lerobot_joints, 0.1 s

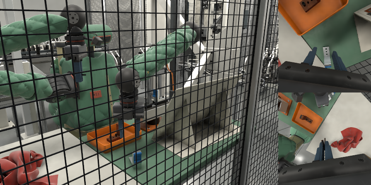R joints 135 65 -98 124 -55 106 16, 512 -313 1130, 0 0 -100, 73 -69 0, 4. L joints 121 7 -110 99 119 -72 37, 651 -199 918, -1 0 -100, 70 72 0, 50. Torso joints 451. Camera 1281 -689 1310, -73 63 -28, 66 75 -2
{"right_j1.pos": 135.0, "right_j2.pos": 64.9, "right_j3.pos": -97.6, "right_j4.pos": 124.1, "right_j5.pos": -55.4, "right_j6.pos": 106.1, "right_j7.pos": 16.2, "right_grip.pos": 4, "left_j1.pos": 121.0, "left_j2.pos": 7.1, "left_j3.pos": -109.8, "left_j4.pos": 98.9, "left_j5.pos": 119.5, "left_j6.pos": -72.1, "left_j7.pos": 37.3, "left_grip.pos": 45, "t1.pos": 450.9}

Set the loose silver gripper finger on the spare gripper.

{"right_j1.pos": 135.0, "right_j2.pos": 65.0, "right_j3.pos": -97.6, "right_j4.pos": 124.1, "right_j5.pos": -55.4, "right_j6.pos": 106.0, "right_j7.pos": 16.2, "right_grip.pos": 0, "left_j1.pos": 120.5, "left_j2.pos": 3.7, "left_j3.pos": -112.5, "left_j4.pos": 90.6, "left_j5.pos": 121.4, "left_j6.pos": -72.0, "left_j7.pos": 46.6, "left_grip.pos": 45, "t1.pos": 451.7}
